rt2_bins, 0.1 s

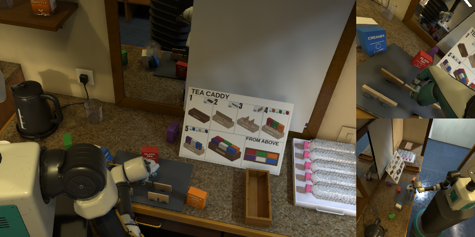R 371 -331 48, 0 0 -100, 93 -36 0, 2, tips 15 36 124, 24 53 126, 6 54 125, -10 40 66, -21 39 59. Base. Camera -552 -296 1230, 72 -12 -68, -14 -99 3

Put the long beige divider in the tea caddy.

0 128 128 130 128 128 128 255 128 130 127 128 127 128 128 127 127 128 128 128 128 128 128 128 128 128
